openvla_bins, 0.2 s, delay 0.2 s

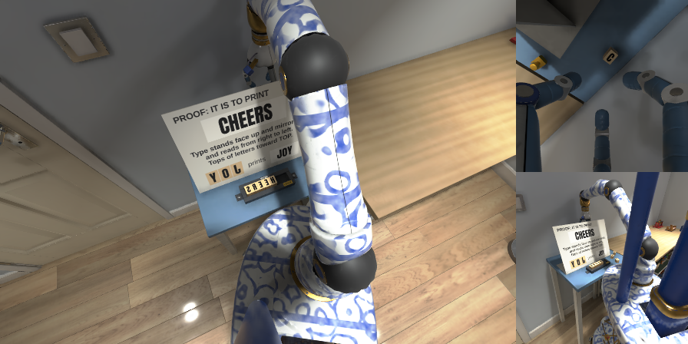R 19 -296 717, 4 44 90, -55 -74 39, 52, tips 0 -34 147, 30 17 147, -29 17 147. Base. Head 7 63. Camera 1493, 0 -46 -89

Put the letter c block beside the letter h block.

129 141 156 126 130 137 93 128 128 128 128 128 128 128 128 128 128 128 128 128 128
